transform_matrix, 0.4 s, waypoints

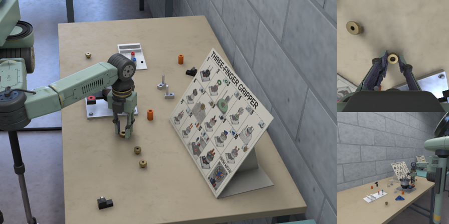R 599 -114 27, 0 0 -100, -97 25 0, 27. Base. Camera 825 -1555 1139, -4 81 -58, 100 7 3
matrix: -0.246 -0.969 0.002 0.599 -0.969 0.246 -0.002 -0.114 0.001 -0.003 -1.000 0.027; gripper: 0.027
base: 0.000 0.000 0.000

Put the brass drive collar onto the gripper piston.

matrix: -0.165 -0.986 -0.003 0.598 -0.986 0.165 0.001 -0.109 0.000 0.004 -1.000 0.091; gripper: 0.018
